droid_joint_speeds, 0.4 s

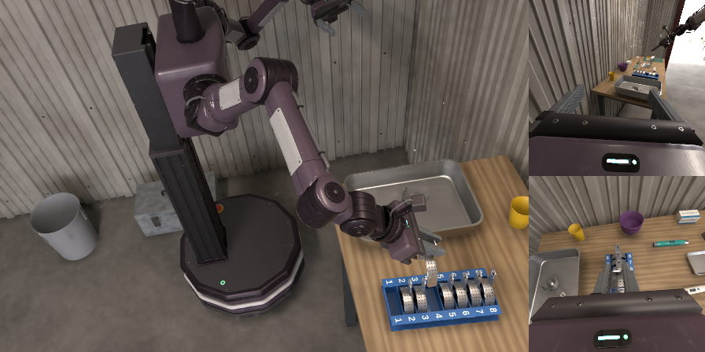R joints 140 29 108 70 70 7 -8, 507 -677 259, 74 -5 -67, -7 -100 0, 19. L joints 24 39 5 119 -65 13 -121, 504 103 286, 39 -92 -7, -92 -39 -8, 110. Torso joints 668. Camera 231 -1191 1140, -4 66 -75, 98 -11 -14

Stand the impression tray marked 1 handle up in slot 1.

[0.20, 0.02, -0.18, 0.44, 0.06, 0.01, -0.44, 1.00, 0.01, 0.00, -0.01, -0.01, 0.00, 0.00, -0.01, 0.00, 0.000]
